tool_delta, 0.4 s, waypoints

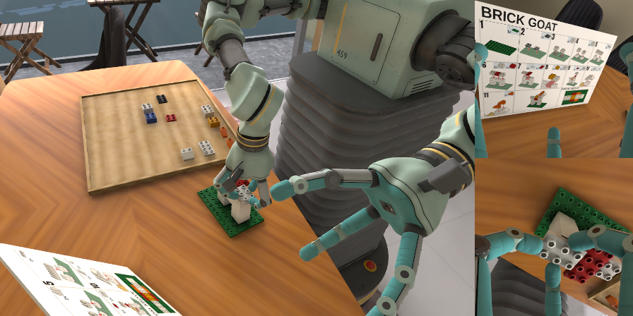R 41 510 468, -1 100 0, -55 -1 83, 31, tips 0 -22 131, 23 12 132, -21 11 132. L 100 296 194, -83 39 -41, -54 -76 36, 142, tips 0 82 147, 71 -41 147, -71 -41 147. Base. Camera 1345, 3 65 76, 100 -4 0

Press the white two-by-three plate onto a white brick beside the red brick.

R500500501500500500503t500497500i502501500m498501500 L500500500 B500500500
